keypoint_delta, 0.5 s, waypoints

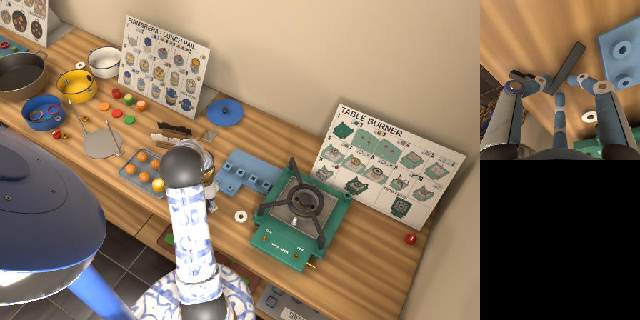R -109 1193 666, -1 100 0, 100 1 7, 30, tips 0 -23 147, 20 11 146, -20 12 146. Base. Camera 2079, 1 81 58, 100 -1 0

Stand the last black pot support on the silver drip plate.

R500514500505499501494499501t500505500i496498500m504498500
